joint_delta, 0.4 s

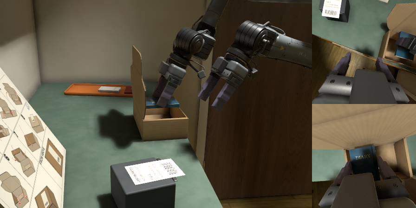R joints 25 2 -62 85 35 -87 36, 501 32 918, 43 -8 -90, -19 -98 0, 77. L joints -16 -1 -13 127 39 -76 -34, 421 213 961, 53 -3 -85, -7 -100 -1, 77. Torso joints 539. Base. Camera 892 935 1242, -37 -87 -33, -92 38 2

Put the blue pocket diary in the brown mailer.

R478490514468491543498490 B500500500
